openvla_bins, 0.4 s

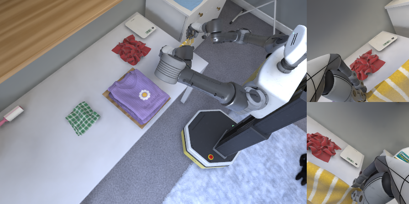R 256 -456 1370, -17 34 93, -71 -69 12, 0, tips 18 47 131, 26 59 136, 5 56 134, -11 52 131. L 80 -288 1278, -16 33 93, 72 68 -12, 0, tips 17 -41 136, 26 -52 135, 9 -52 136, -12 -51 132. Base. Camera 1250, 9 -40 -91

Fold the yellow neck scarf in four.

128 128 128 128 128 128 0 128 128 128 128 128 128 128 128 128 128 128 128 128 128 128 128 128 128 0 128 128 128 128 128 128 128 128 128 128 128 128 128 128 128
